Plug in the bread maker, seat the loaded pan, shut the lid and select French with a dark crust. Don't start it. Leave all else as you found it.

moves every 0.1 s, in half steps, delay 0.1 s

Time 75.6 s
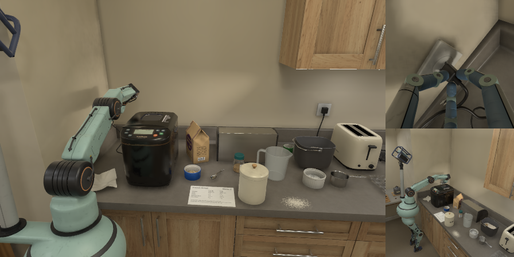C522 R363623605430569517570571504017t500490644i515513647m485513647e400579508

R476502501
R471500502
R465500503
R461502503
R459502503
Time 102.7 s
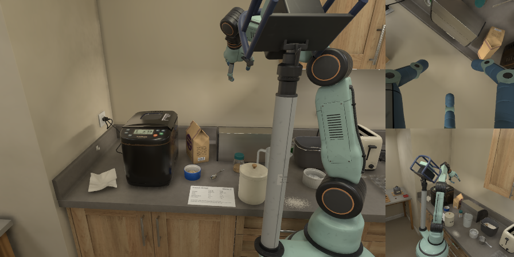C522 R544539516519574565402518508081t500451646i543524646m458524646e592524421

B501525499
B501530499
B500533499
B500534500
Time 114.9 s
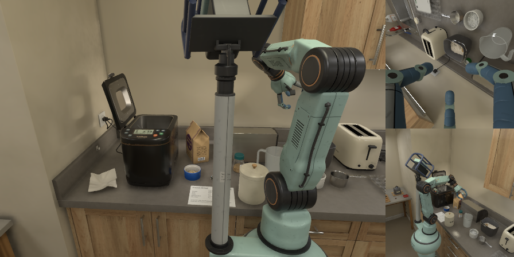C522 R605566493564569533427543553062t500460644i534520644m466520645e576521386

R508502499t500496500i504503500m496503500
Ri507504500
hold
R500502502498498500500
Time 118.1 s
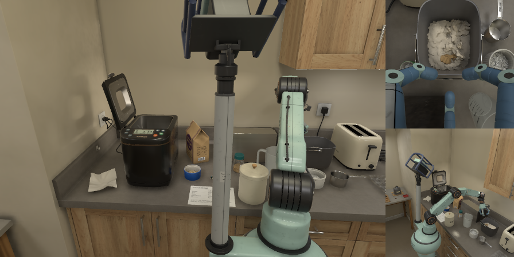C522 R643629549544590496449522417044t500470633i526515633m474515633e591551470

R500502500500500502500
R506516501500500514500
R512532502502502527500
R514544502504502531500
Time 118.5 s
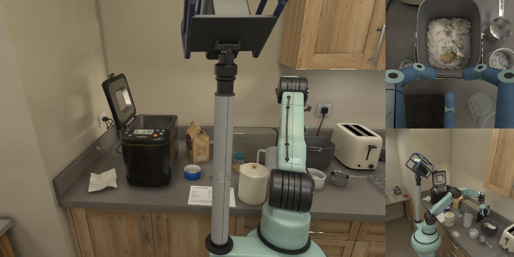C522 R643631549537593497447518417044t500470633i526515633m474515633e594553471

R512546502502502529500
R506546501502500518500
R502544500501500508500
R500542498
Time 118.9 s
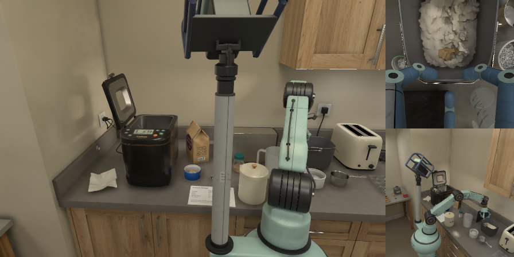C522 R645641549521598498444511418044t500470633i526515633m474515633e599558473

R502540498
R508530499
R516518500
R518502498
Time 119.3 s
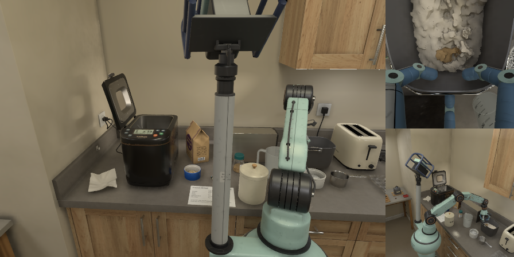C522 R646648549521598498444510418044t500470633i526515633m474515633e601560474

R516488498
R510478499
R504472501
R502470500
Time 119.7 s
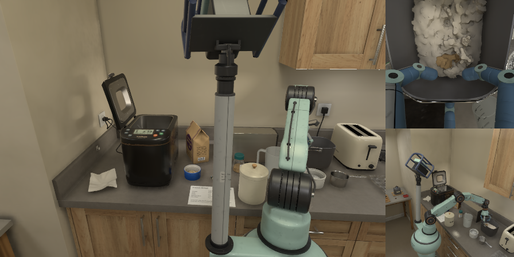C522 R649646549521598498444510418044t500470633i526515633m474515633e602560473

R504470499
R510470499
R514470498m502499499
R516472498
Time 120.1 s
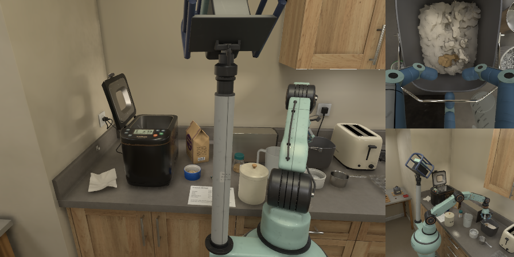C522 R650639549521598498444511418045t500470633i526515633m472516633e602559472

R514474498t500502500i498499500m503499499
R508480501500500498500t500504499i497498499m503498499
R504486501499500496500t500503500i497498500m503498500
R504484501499500492500t500506498i494496497m506496497
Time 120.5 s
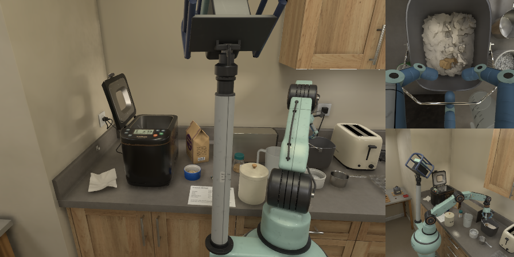C522 R653634548522598498444511418040t500472632i524514632m476514632e603559472

R508480499499500490500t500510495i487493493m513493493
R510480499499500490500t500516491i481489486m520489486
R514480500499500490500t500514492i482490488m518490488
R514482500500500488500t500511496i487493493m513492493
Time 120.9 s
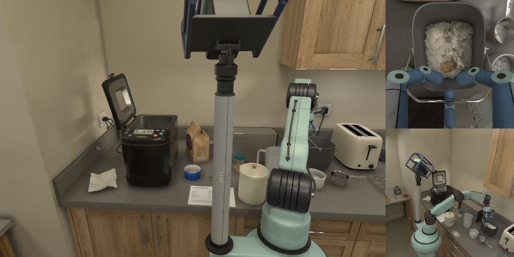C522 R655630548529596497445514418009t500485626i510506624m490506624e601557471

R514482498500500488500t500490508i510506511m490506511
R514484498499500490500t500490508m489507510
R516486498499500490500t500492507i509506509m490506509
R518488498498500488500t500499502m496503503
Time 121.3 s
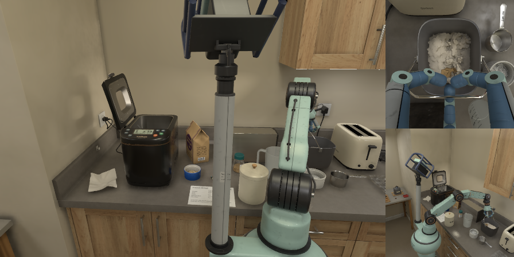C522 R659626548536593497446518418019t500481631i514508631m485508631e601556471

R518490498498500488500t500502501i500500501m500500501
R518492498499500490500t500505498i495497497m506497496
R520494499499500490500t500504500i496498500m504498500
R522494499500500488500t500506497i492495495m508495495
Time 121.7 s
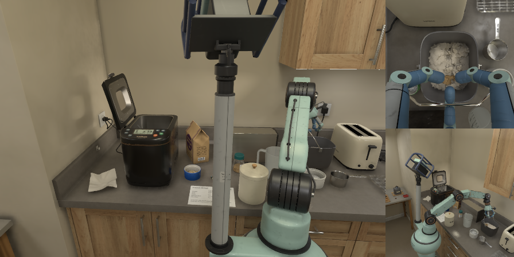C522 R663624548544590496448522417017t500484632i514508632m486508632e601556471

R520496499500500488500t500503501i498499501m502499501
R520498499500500488500t500503498i495497497m505497497
R520498499500500488500t500509494i488493491m512493491
R516494498498500486500t500501499i498499499m502499499
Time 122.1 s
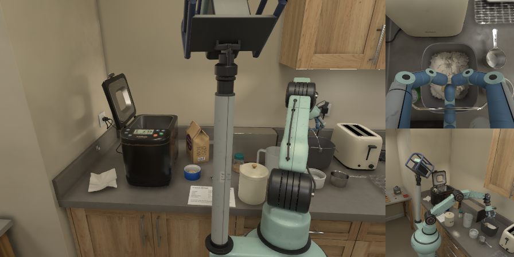C522 R668623547552586496450526417006t500488631i509505630m491505630e601557471

R512488500498500484500t500505498i493496496m507496496
R510486499498500484500t500496504i505503505m496503504
R510484499498500484500m496503504
R510484499498500482500m495504504
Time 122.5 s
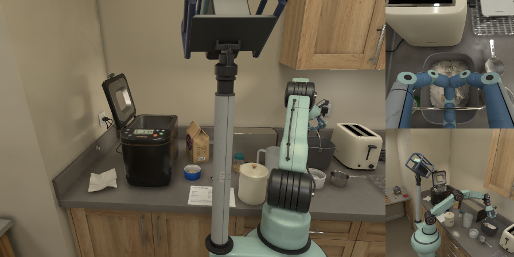C522 R671621547561579495453530417002t500490631i507504630m492504630e599556471

R510484499498500482500
R510484499500500482500m498501501
R508484499500500484500
R504484499499500490500
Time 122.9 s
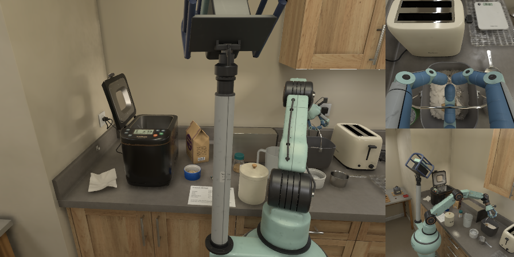C522 R674618547571570494458536417011t500487632i511506633m486508634e597555471

R500482500m503498499
R498478500m505497497
R496474499m507496496
R496472499m511494494
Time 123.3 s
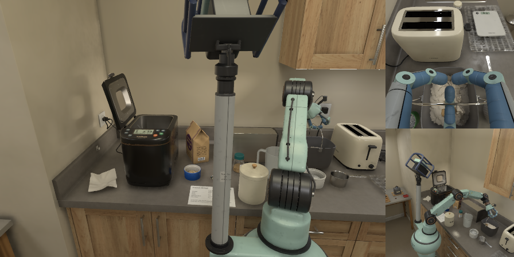C522 R674615547574568494459537417016t500487632i511506633m481511637e597555471

R496472497m513493493
R498478498m514492492
R498482498m515491491
Rm515491490
